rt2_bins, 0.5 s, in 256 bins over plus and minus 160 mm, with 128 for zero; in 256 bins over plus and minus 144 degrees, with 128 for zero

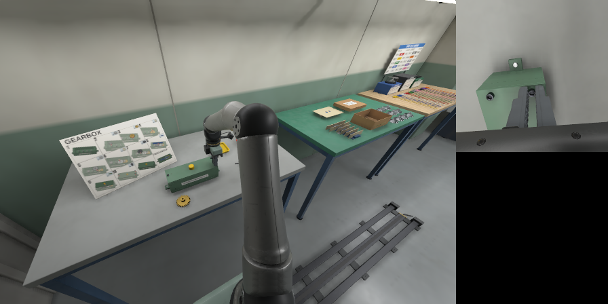R 592 -102 94, 0 0 -100, -100 3 0, 9. Base. Camera 10 112 650, 70 -35 -62, -45 -90 0

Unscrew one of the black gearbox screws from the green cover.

0 128 128 128 128 128 183 255 128 128 128
